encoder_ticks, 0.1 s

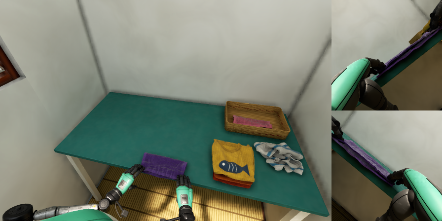R joints 46 59 -52 134 -13 -48 72, 560 -101 781, 63 20 -75, 71 24 66, 96, tips 15 -13 123, 21 106 124, 5 106 125, -13 107 122, -28 104 102. L joints 59 70 -73 132 -39 -45 102, 563 136 772, 73 -22 -65, -62 20 -76, 96, tips 15 12 123, 21 -106 123, 4 -107 125, -13 -107 122, -27 -101 104. Torso joints 98. Base. Camera 141 -189 1651, 74 25 -62, 30 -95 -4
2575,2723,1455,3574,1897,1506,2865,96,15,-13,123,21,106,124,5,106,125,-13,107,122,-28,104,102,2719,2843,1222,3547,1603,1532,3205,96,15,12,123,21,-106,123,4,-107,125,-13,-107,122,-27,-101,104,98,0,0,2048

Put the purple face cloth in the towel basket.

2511,2709,1473,3557,1759,1545,2939,96,15,-13,123,21,105,125,4,104,126,-13,107,122,-28,104,102,2695,2840,1226,3532,1522,1534,3263,96,16,13,123,21,-101,125,4,-105,125,-13,-107,122,-28,-104,102,98,0,0,2048
